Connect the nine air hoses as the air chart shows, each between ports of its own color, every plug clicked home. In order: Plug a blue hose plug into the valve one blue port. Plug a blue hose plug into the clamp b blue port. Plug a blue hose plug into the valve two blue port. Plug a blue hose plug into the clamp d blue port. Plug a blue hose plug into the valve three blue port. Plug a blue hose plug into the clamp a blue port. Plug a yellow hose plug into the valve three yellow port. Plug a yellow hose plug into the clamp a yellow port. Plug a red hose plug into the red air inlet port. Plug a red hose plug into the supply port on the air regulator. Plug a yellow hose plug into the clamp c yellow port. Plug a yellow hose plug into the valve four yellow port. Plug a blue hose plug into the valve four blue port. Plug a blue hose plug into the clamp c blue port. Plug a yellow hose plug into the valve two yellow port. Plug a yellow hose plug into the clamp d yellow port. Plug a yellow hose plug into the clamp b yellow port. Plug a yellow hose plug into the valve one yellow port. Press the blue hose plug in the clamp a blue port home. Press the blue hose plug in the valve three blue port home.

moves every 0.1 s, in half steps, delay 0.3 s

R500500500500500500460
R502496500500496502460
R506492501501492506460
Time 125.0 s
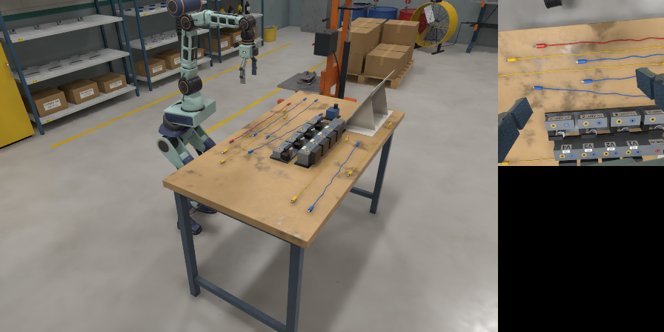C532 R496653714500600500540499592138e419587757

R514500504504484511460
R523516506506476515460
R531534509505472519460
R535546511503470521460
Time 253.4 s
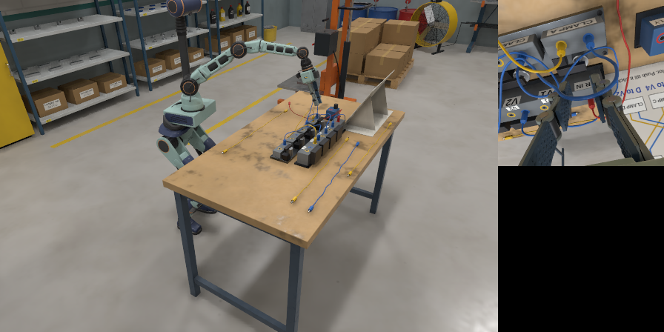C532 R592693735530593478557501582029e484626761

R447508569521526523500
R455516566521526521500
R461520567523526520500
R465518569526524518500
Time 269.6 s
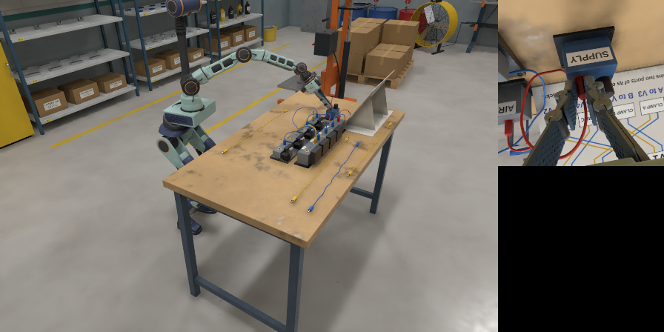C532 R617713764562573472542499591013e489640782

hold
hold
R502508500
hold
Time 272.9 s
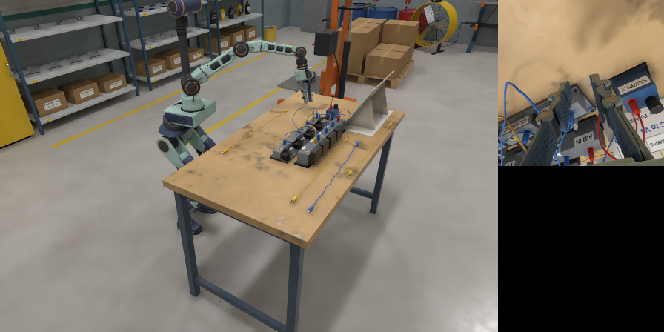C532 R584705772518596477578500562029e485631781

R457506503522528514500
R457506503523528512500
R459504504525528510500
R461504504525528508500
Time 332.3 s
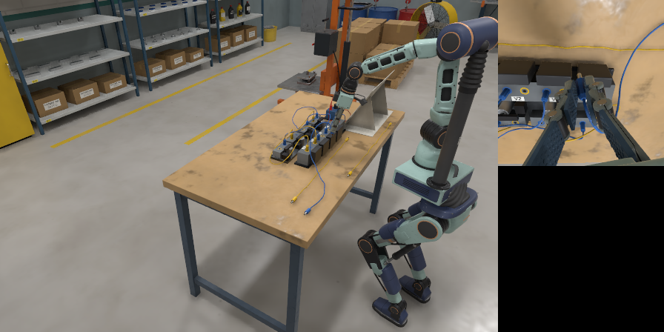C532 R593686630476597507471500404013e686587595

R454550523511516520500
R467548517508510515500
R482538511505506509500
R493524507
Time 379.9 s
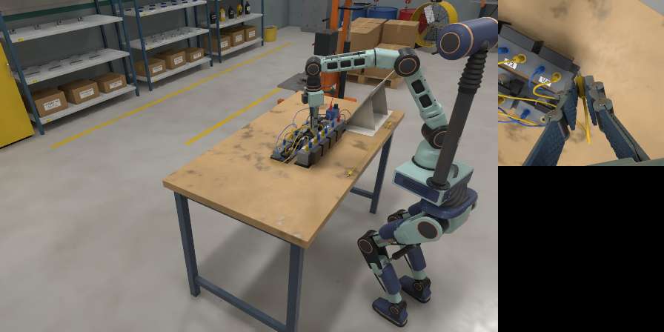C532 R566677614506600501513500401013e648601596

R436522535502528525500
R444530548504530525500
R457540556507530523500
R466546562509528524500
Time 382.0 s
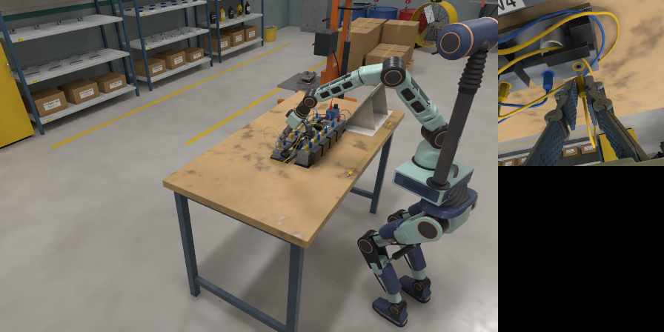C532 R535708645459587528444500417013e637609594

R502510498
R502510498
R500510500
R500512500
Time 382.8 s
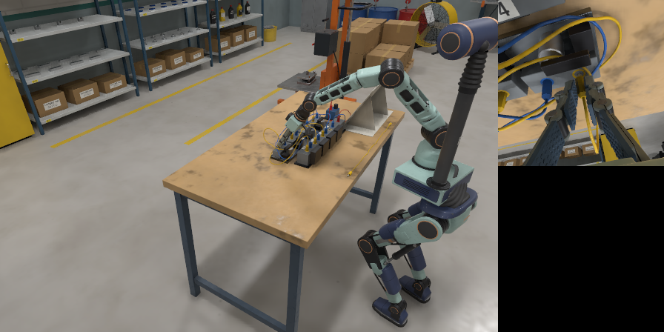C532 R535712645458586529443500418013e635611594

R500522500
R500524500
R500528500
R500530500
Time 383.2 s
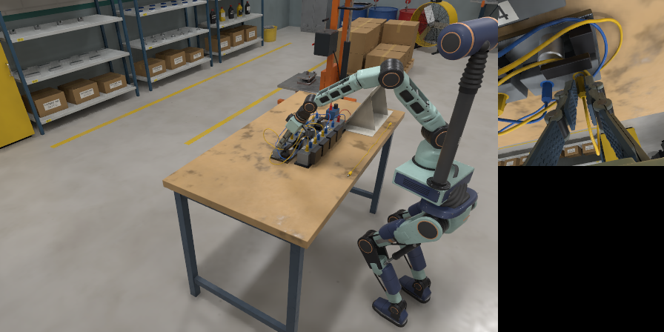C532 R535714645458586529443500418013e635611594

R500530500
R500534500
R500540500
R498504502498500498500
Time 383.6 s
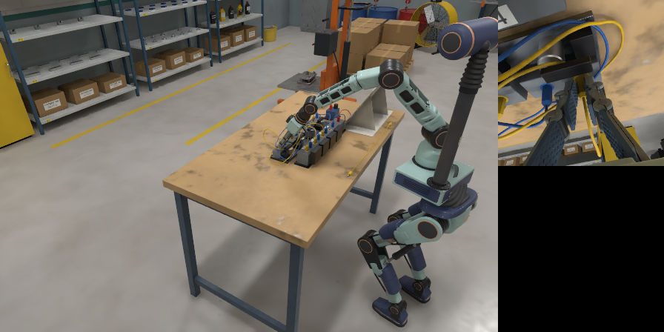C532 R535715645457586529443500418013e634612593

R498504502497500495500
hold
hold
hold
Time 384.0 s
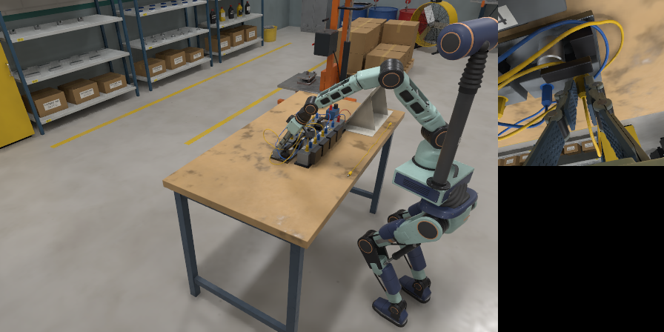C532 R535715645457586529443500418013e635611593

hold
R500502500500500500500
hold
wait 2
R498502500500500500516
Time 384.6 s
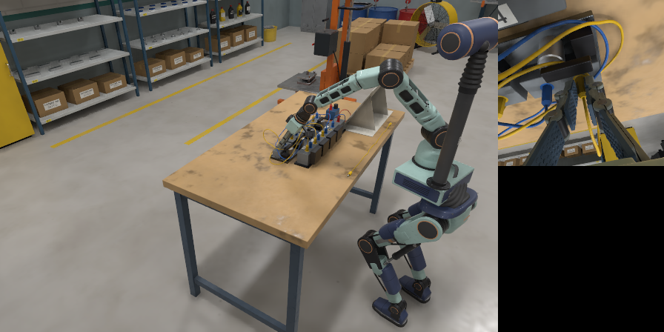C532 R535715645458586529443499418013e635611594

hold
R500500500
hold
R500498500
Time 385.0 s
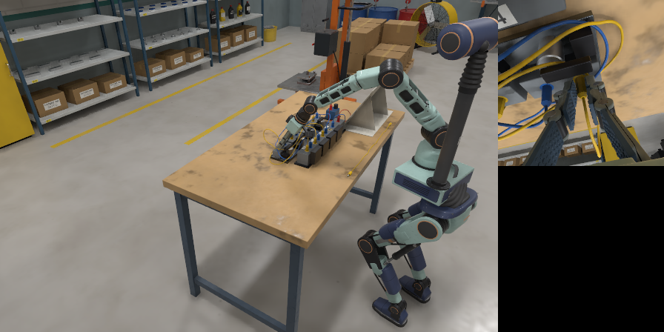C532 R535715645457586529443499418020e635611594

R502490498499500496500
R505474497
R509452495
R511434492
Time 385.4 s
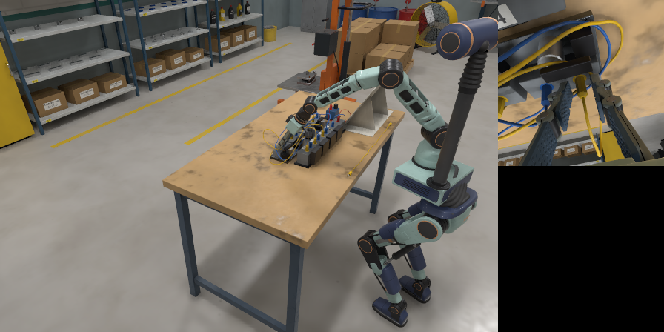C532 R535715645458586529443499418029e635611594

R514428490
R515428492498498498500
R527430496495492491500
R542442500492488485500
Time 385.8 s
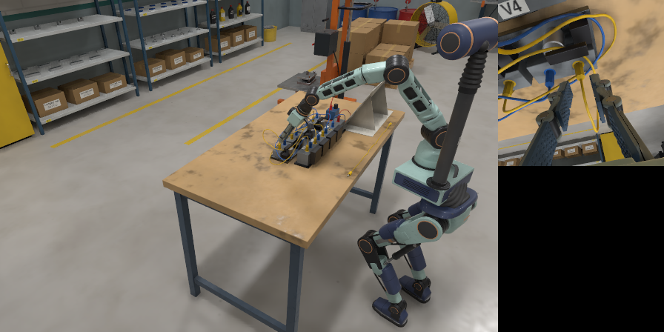C532 R537703643459587528443500418029e639607593

R564458508489482480500
R581476512488478476500
R589486516486476474500
R591492516486476472500
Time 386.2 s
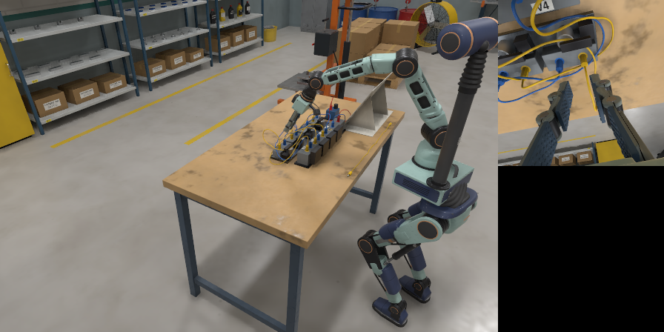C532 R545689642464591522449500414029e647601595

R594494519488476472500
R594496519490476470500
R594500521492476470500
R594504521492476470500
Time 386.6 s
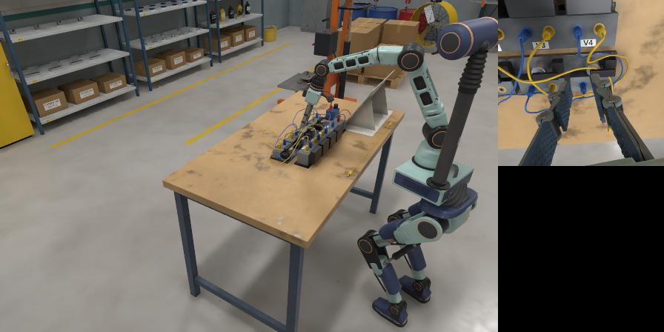C532 R564685646479597508466500406029e655598601

R596504523492474470500
R594506523494474471500
R596510523497476469500e502500500
R595512525499476469500
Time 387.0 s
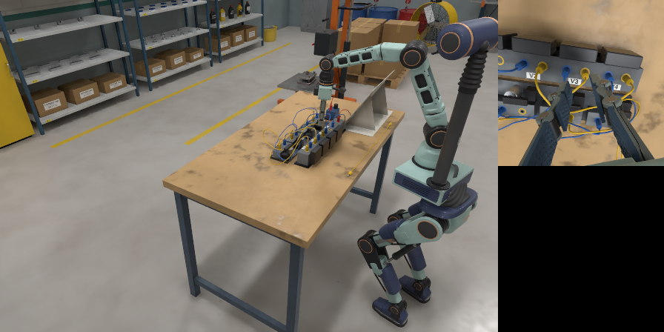C532 R585685650499600500484500401029e659596605

R593516524501474470500
R597520529503474470500
R593522528502476472500
R592524530504476472500
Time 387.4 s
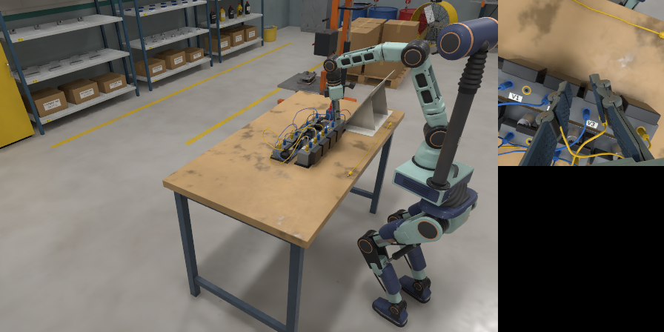C532 R606687656520598500503500400029e661596606

R590526532506474473500
R590528534506474473500
R589532538508474473500
R587532542510474473500
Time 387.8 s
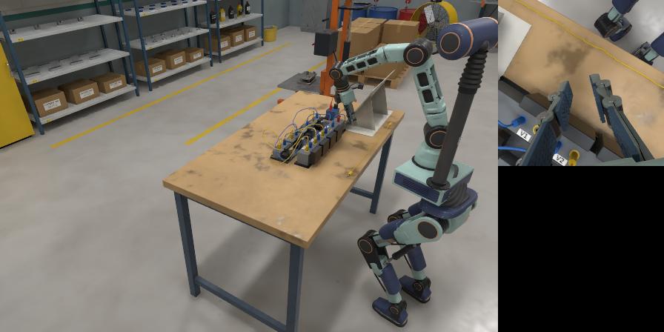C532 R627692662539592508522499402029e663594606

R584530543510474473500
R583532549512472476500
R581532555514472478500
R580530557514474478500
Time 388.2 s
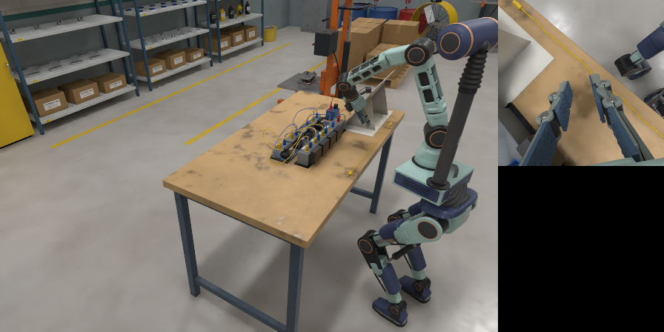C532 R646699671554581523541499409029e664594606

R573526562515474480500e479510503
R573524568517472480500
R568524569517472480500
R568528573517472482500
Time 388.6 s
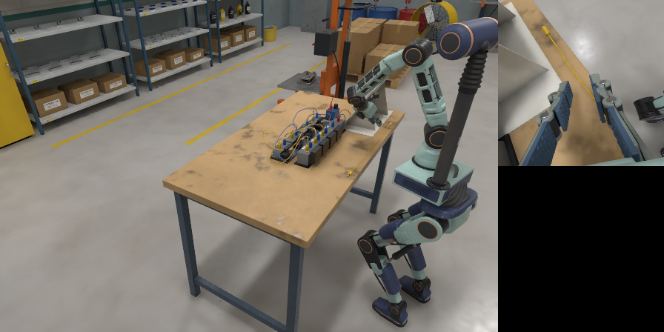C532 R665706683561568541558498418029e663595608

R561530574519472485500
R556534571518472487500
R545538560514478490500
R536538544509486493500
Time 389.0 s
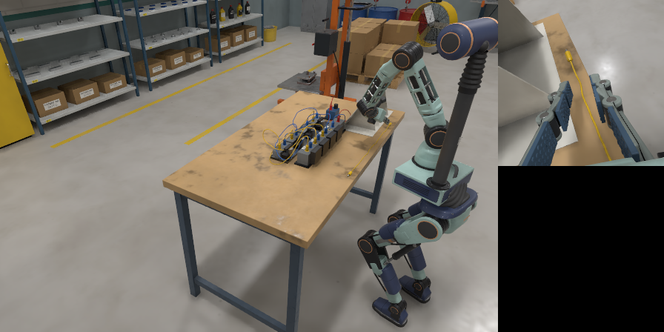C532 R680711699559553561573498432029e655599611

R522532528505492497500
R510524514
R501512506
R500504502
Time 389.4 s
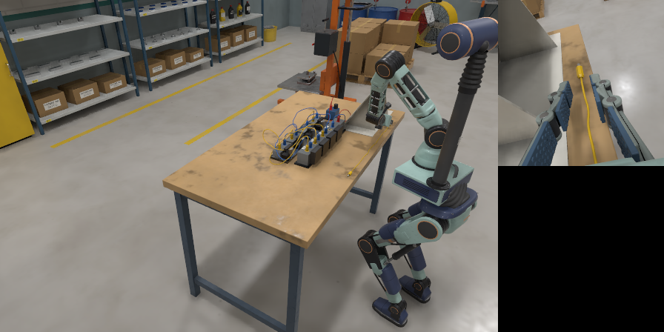C532 R689719711553542573582498442029e643610619

hold
hold
R510502514502500500495
R520506529
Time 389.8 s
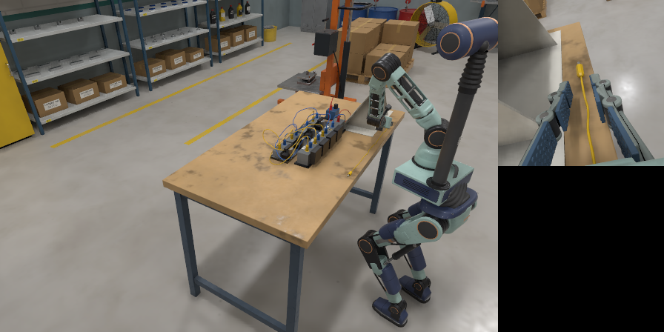C532 R690721713553542574582498443029e640614622

R524510538500500502500
R526510540
R528510543502500502500
R526510542
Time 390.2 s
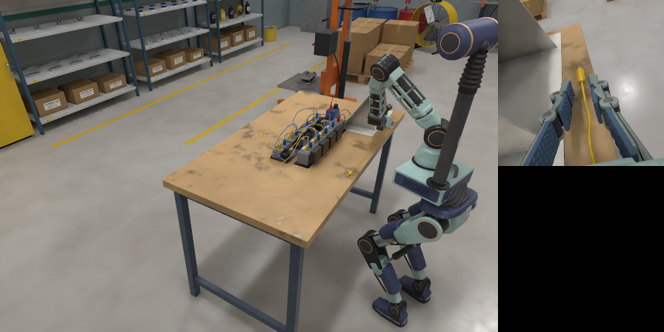C532 R693722717552542574582499443024e640615625

R519514531
R513520520
R508522511
R505518507
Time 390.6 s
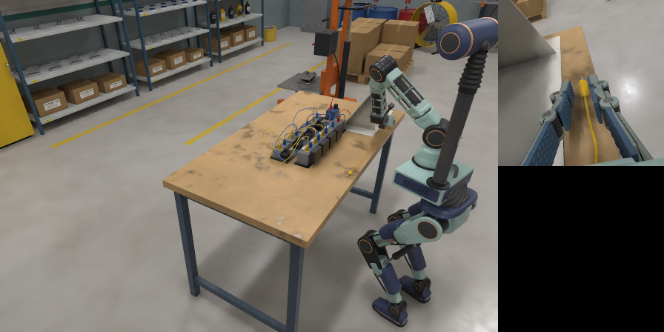C532 R699724726552542574582500443024e642619633

R505514505
R503510507
hold
hold
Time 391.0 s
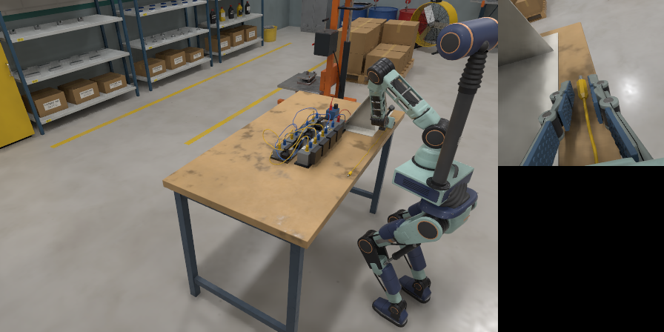C532 R700729729552542574582500443024e642623639

R500500500500500500476
hold
hold
hold
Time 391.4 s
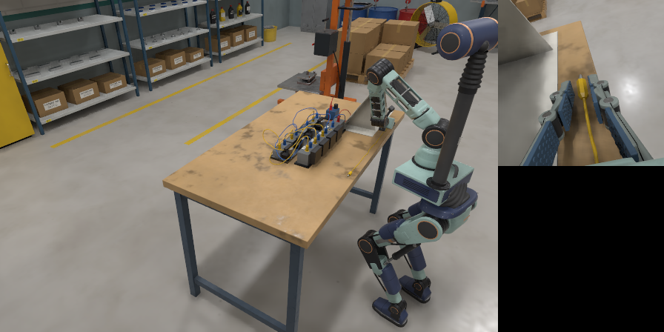C532 R701730729552542575582500443024e642624640

hold
hold
hold
hold
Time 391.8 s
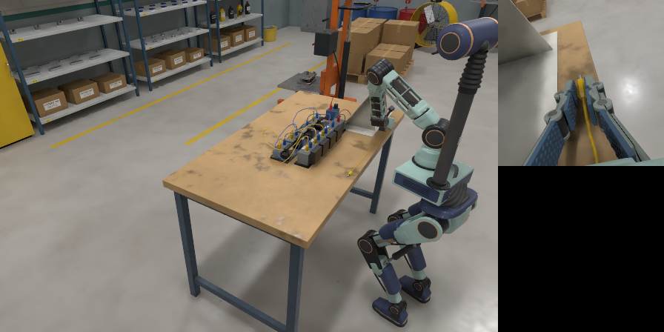C532 R701730729552542575582500443013e641624640

R497482493
R490464484500502502500e501470466
R477446466502504502500
R464436448506506503500
R453434434508508503500
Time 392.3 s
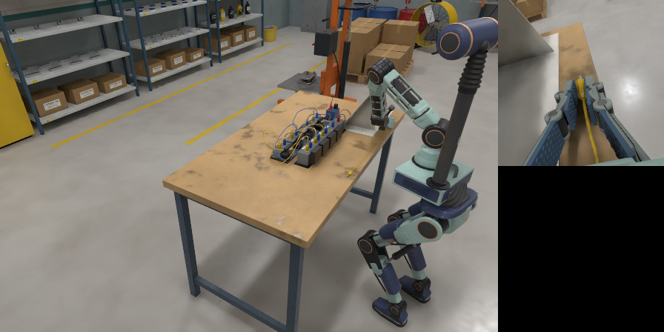C532 R700727728552542574582500443013e642623639

R448440429510512503500
R444444431511516506500
R440446430513520508500
R436446431510522512500
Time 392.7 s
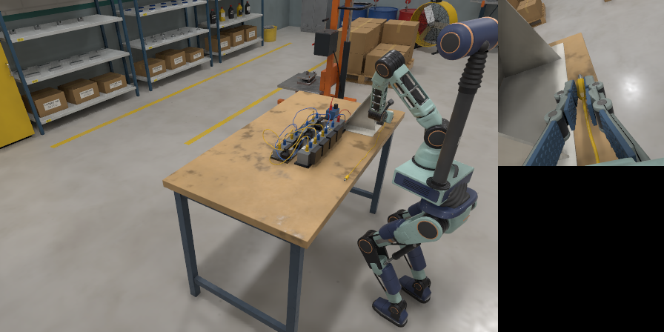C532 R691713716554541574579505439013e644611623

R433448437508522515500
R432450445501522520500
R427452448496522526500
R428454456491520531500
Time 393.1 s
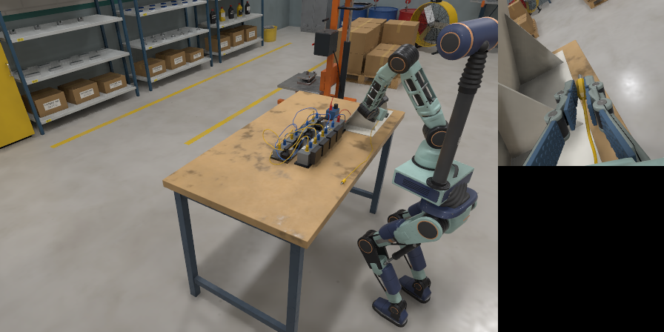C532 R678701701560540569569517430013e650601608

R429458463489518533500
R432462469487518532500
R431466475487516532500
R432470479487516532500
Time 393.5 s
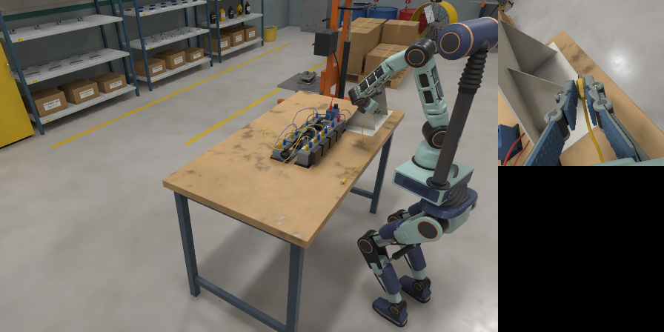C532 R662691690560555558553526420013e663594602

R430470481487516532500
R431474487485516532500
R429478491485516532500
R428482493485516532500
